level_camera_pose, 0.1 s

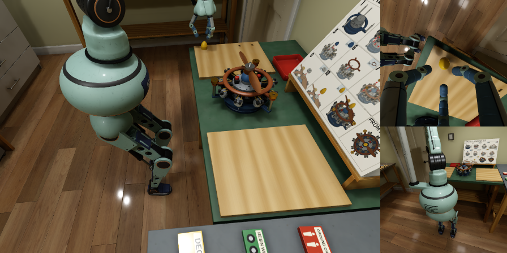R 49 456 981, 0 100 -2, 100 0 5, 45, tips 0 -35 146, 24 14 146, -24 14 146. Base. Camera 1342, -3 74 67, 100 4 0
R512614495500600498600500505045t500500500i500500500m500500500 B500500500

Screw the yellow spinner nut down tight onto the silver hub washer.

R512617496500600500600500505037t500505500i499499500m501499500
